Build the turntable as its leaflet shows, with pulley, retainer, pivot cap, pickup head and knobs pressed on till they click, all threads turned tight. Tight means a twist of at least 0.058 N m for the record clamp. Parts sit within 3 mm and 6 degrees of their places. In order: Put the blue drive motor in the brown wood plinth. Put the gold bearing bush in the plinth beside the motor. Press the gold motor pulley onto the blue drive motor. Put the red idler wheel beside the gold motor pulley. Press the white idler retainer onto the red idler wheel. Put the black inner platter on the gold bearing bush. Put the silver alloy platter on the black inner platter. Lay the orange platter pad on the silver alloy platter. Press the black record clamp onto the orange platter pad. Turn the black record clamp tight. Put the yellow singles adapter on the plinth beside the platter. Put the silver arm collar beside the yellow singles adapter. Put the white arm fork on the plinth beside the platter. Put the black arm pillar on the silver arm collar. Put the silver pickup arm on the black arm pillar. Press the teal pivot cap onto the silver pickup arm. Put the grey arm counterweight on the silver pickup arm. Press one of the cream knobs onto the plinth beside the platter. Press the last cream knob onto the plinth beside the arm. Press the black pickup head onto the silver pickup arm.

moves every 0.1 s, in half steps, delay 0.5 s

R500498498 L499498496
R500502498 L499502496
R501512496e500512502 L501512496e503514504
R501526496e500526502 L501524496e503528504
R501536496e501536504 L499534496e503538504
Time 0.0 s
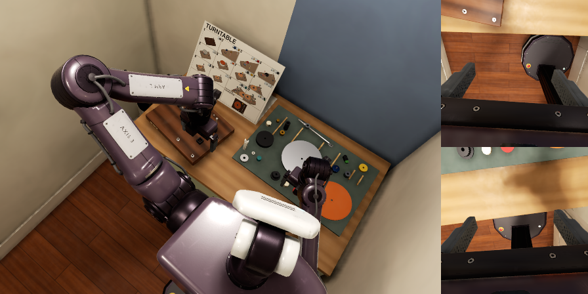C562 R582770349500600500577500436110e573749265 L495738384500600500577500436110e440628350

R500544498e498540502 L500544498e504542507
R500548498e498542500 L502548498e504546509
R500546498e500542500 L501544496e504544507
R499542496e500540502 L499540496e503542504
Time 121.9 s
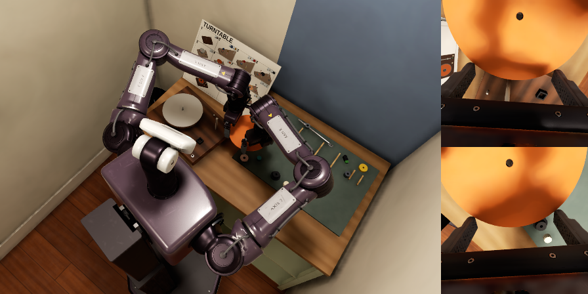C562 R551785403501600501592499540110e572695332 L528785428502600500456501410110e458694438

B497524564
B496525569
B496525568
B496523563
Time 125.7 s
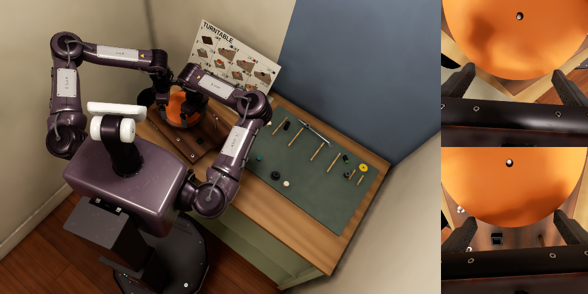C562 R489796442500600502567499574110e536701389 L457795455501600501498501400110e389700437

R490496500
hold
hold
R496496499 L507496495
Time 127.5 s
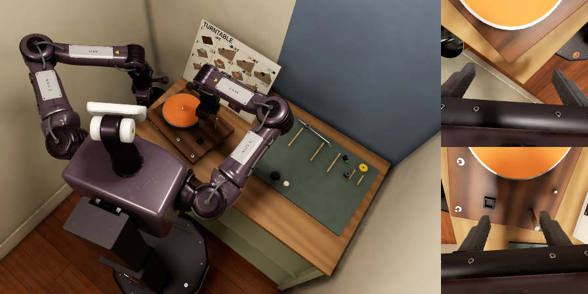C562 R503785432498600502546499589063e549692378 L438787451503600500497501400110e370697430

R562516461500464498500 L461486489e475504476
R564520463500464500500 L480492494
R564522461500464500500
R564522461500464498500e526504456
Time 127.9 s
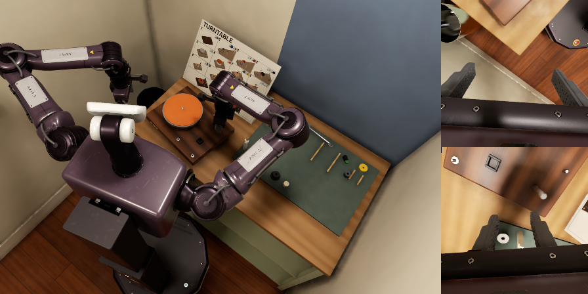C562 R517784424497600501520500598044e558690367 L419781447501600500497501400110e354697420

R564520461500464498500e526514456
R561520459500464500500e530528453
R561522459500464500500
R564522461502464498500
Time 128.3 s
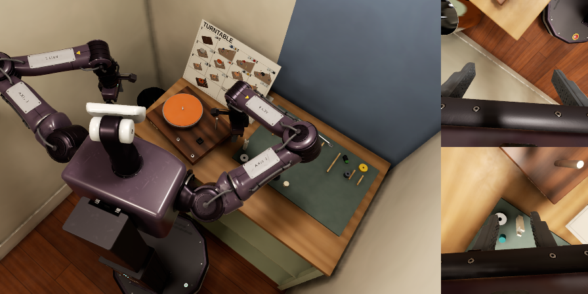C562 R531788416498600500493500600044e566691357 L411778445501600500497500400110e346699413

R562522461502464498500e521528451
R562526461500464498500e518534458
R562530461500464498500e515534460
R562532461502464500500e513538455
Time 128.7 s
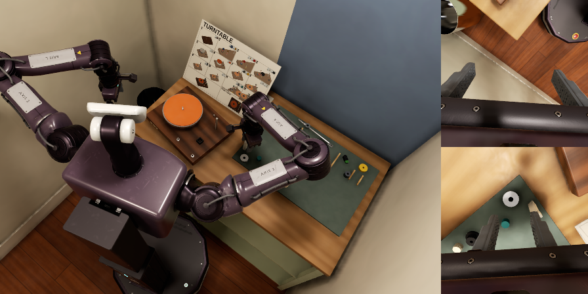C562 R544793408498600500466500594044e572695346 L412778445500600500497500400110e346699413

R562534461502464500500e512540455
R560534462500464498500e507532464
R554532465500466498500e504528471
R542526473500474500500e504528477
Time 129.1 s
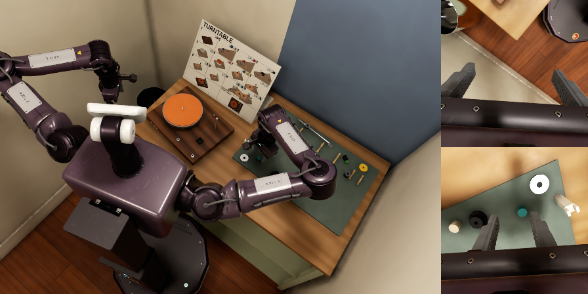C562 R558799399499600500441500581044e577701335 L412778445500600500497500400110e346699413

R529520482502482500500e501516485
R514510489
hold
hold
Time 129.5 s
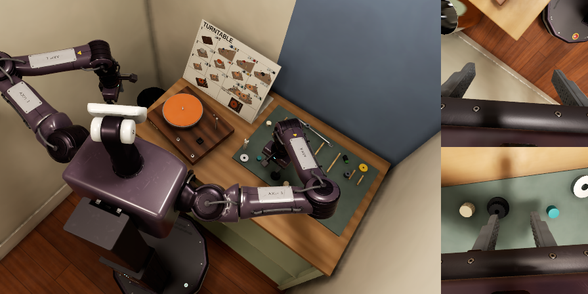C562 R572807391499600500422500562044e579709324 L412778445500600500497500400110e346699413

hold
hold
hold
R498500500
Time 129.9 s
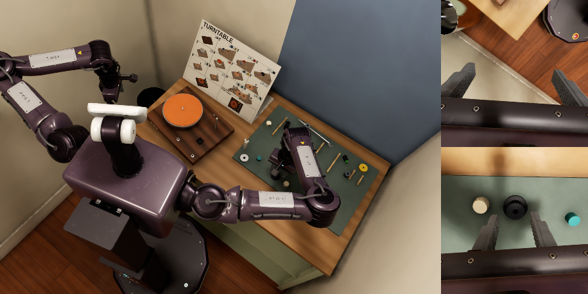C562 R577810388499600501415499553044e579713320 L412778445500600500497500400110e346699413

hold
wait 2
R497514496498500498500
R497530494
R497532496e502516510
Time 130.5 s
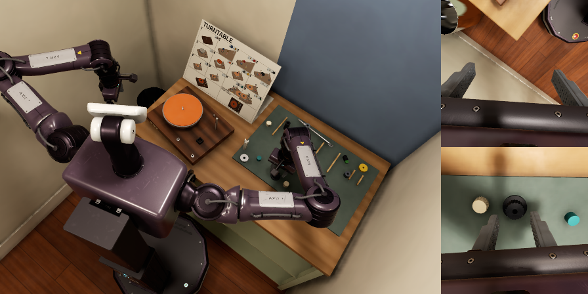C562 R577810388499600501415499553044e579713320 L412778445500600500497500400110e346699413

R500526498
R500514498
hold
R498498498
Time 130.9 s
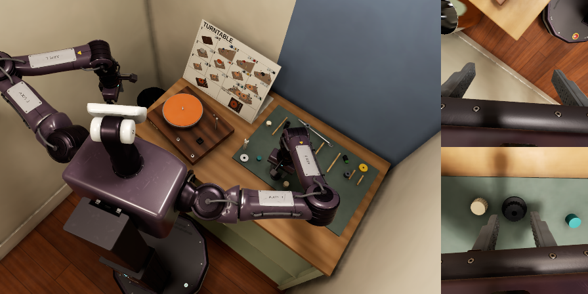C562 R577813388500600500415500553044e580713321 L412778445500600500497500400110e346699413

R498498498500500500475
hold
hold
hold
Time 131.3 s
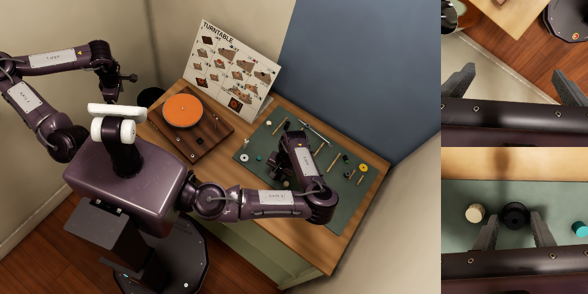C562 R577818388500600499415500553044e580715322 L412778445500600500497500400110e346699413

hold
hold
hold
hold
R492470502500496500500
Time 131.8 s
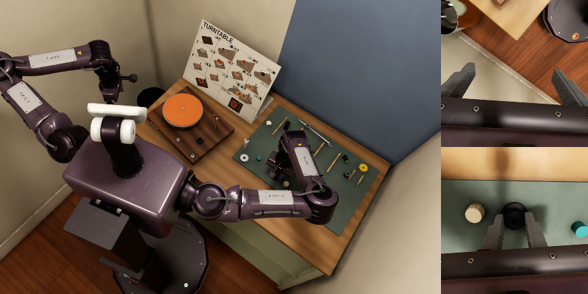C562 R577817388500600499415500553028e580715322 L412778445500600500497500400110e346699413

R482444510500490500500
R460442524500478500500
R442454536500468500500
R433460542500462500500
R431464544500462500500
R433464542500462500500
R433464542500462500500e487472560
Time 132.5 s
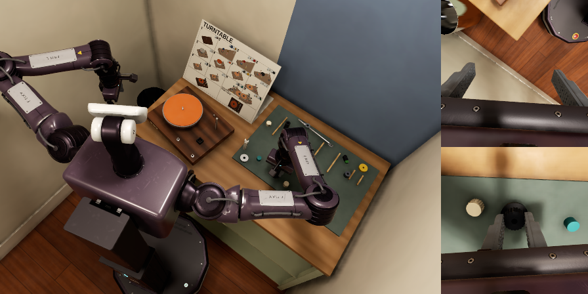C562 R575812389500600500414500550028e580714321 L412778445500600500497500400110e346699413

R432466540500464500500e482472565
R433466542500464500500e476464566
R433466542500462502500e470458565 L500500498
R435468541500462502500e467464561
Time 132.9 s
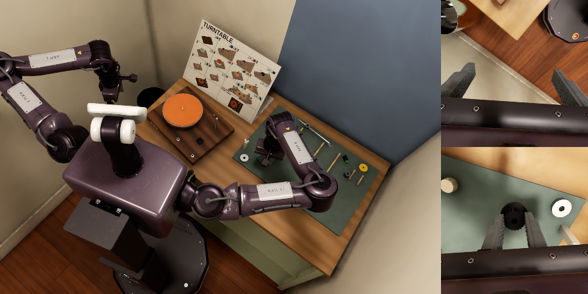C562 R562803398500600500403500526028e579710331 L412778445500600500497500400110e346699413

R434470539500464500500
R435470541502464500500
R435470541502462500500e454462558
R435470541500462502500e446458557
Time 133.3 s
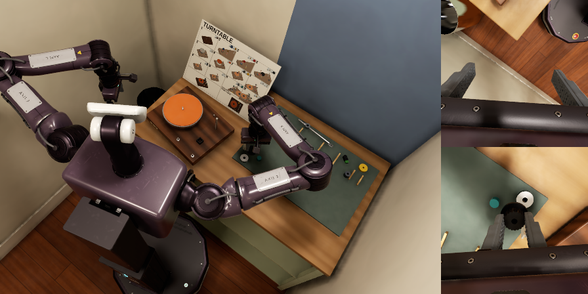C562 R547795408501600500400501497028e575703344 L412778445500600500497500400110e346699413

R435470541500462500500e447470553
R434474539500462500500e447482553
R434482539500464500500e447486551
R435488541500464502500
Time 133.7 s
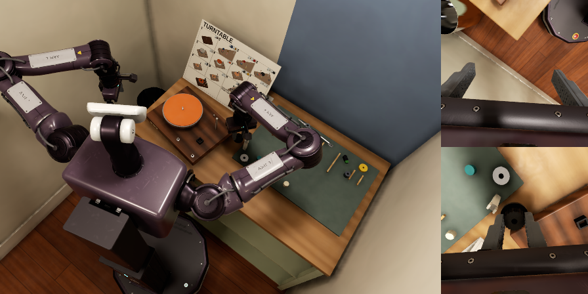C562 R533789418501600500405501469028e568697357 L412778445500600500497500400110e346699413

R437494541500462502500
R437498541502462500500
R434502539502462500500
R434502539500462500500
